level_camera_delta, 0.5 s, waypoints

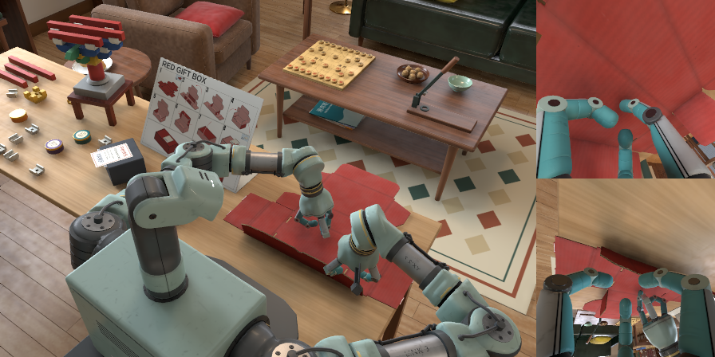R 195 960 753, -4 94 33, -78 -23 58, 39, tips 0 -28 133, 24 14 132, -23 13 132. L 155 1048 946, 26 96 -10, 75 -13 65, 10, tips 0 -2 145, 16 -10 108, -16 -10 108. Base. Camera 1806, 0 67 74, 100 0 0

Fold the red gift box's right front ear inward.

R513495476509499496506t500497500i503501500m497502500 L497513497499500502502t500506504i500500500m499500500 B500500500
